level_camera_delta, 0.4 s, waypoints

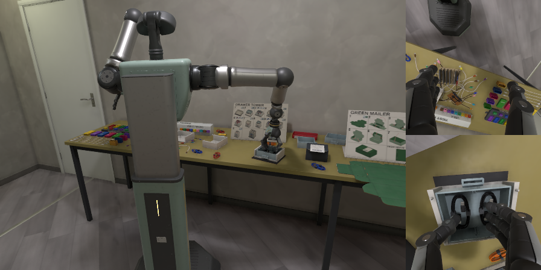R 402 597 1438, -7 100 6, -79 -10 61, 48, tips 0 -34 146, 23 31 146, 0 31 147, -23 31 147. L -513 322 1557, -1 100 0, -100 -1 8, 126, tips 0 76 145, 23 -74 147, 0 -74 147, -23 -74 147. Base. Camera 659, -1 32 95, 100 4 0

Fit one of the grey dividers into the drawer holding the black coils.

R479470489494500491499t500500499i500500500m500500500r500500500 L499500499500500500500 B500500500
